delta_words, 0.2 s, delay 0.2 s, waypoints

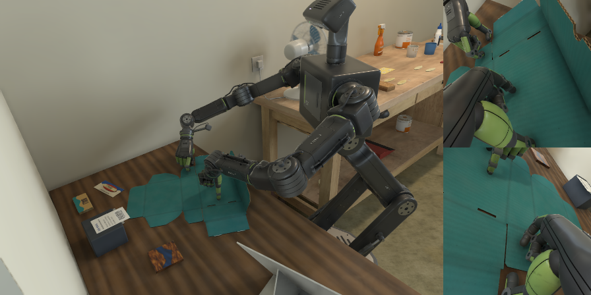R -217 778 1204, -1 99 -12, -11 -12 -99, 27, tips 16 18 106, 16 75 108, 6 44 74, -10 40 66, -21 39 60. L -99 761 1006, 0 100 -1, 37 -1 -93, 50, tips 12 -4 126, 14 -95 126, 6 -44 73, -10 -40 65, -21 -40 59. Base. Camera 778, -5 49 87, 100 10 0

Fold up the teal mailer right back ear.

R near 2 tipaway 0 close 1t500500500i500500500m500500501r500500500l500500500 L right 6 down 22 near 6 tipnear 1 ccw 1 tipright 1 open 9t503508499i501498500m500500499r500500500l499500499 B501500500
